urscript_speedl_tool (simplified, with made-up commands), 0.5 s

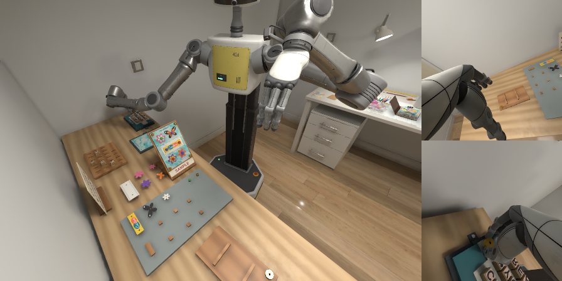R -642 663 1222, 0 100 0, 27 0 96, 17, tips 16 33 134, 26 66 135, 7 67 135, -11 46 61. L 149 238 407, 0 100 0, 52 0 85, 104, tips 9 10 133, 25 -112 135, 7 -113 135, -11 -113 131. Base. Camera 712, -3 63 78, 100 4 0

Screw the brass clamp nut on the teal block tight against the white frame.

right: speedl(in_tool([0.002, 0.000, -0.002, 0.00, -0.01, 1.43]), a=5)
right: rq_move(208)
right: set_thumb([-0.002, -0.022, 0.006])
right: set_index([0.003, 0.013, 0.003])
right: set_middle([0.000, 0.011, 0.002])
right: set_ring([0.000, -0.002, 0.002])
left: speedl(in_tool([0.003, 0.000, -0.001, 0.00, 0.00, 0.00]), a=5)
left: rq_move(0)
left: set_thumb([0.000, 0.000, 0.000])
left: set_index([0.000, 0.000, 0.000])
left: set_middle([0.000, 0.000, 0.000])
left: set_ring([0.000, 0.000, 0.000])
set_base([0.000, 0.000, 0.000])
